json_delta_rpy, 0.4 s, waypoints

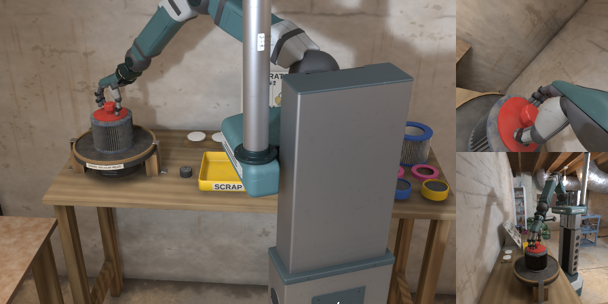R 645 437 232, 11 8 -99, 81 57 14, 61, tips 19 11 124, 24 87 125, 6 87 125. Camera -1011 473 968, 84 -21 -49, -26 -97 -2

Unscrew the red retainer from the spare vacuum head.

{"arm": {"position": {"x": 31.3, "y": -22.9, "z": 6.0}, "rotation": {"roll": -0.1, "pitch": 0.0, "yaw": -2.6}, "grip": 0.70, "thumb": {"thumb_x": -3.4, "thumb_y": -5.7, "thumb_z": 0.2}, "index": {"index_x": -0.1, "index_y": 1.5, "index_z": 0.5}}}
